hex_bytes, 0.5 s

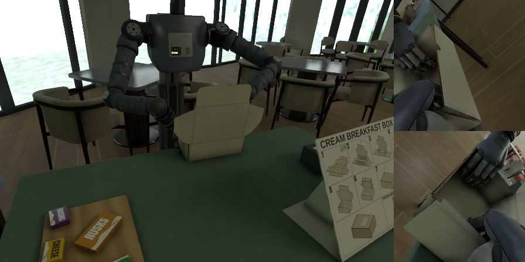R -30 513 878, 8 99 -13, 92 -3 38, 36, tips 15 21 124, 21 72 125, 4 72 125, -13 72 122, -28 75 109. L 157 516 1010, 6 99 -14, 90 0 44, 22, tips 13 -26 124, 23 -60 121, 3 -66 122, -14 -68 122, -28 -74 110. Base. Camera 1311, 1 44 90, 100 -3 0

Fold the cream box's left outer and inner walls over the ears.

8008008008008008009888008008007F38067F88008008008008008008008008007F88097CE800800800A288087CC80A7DE77682280C8038168008127FD80181B800800800800
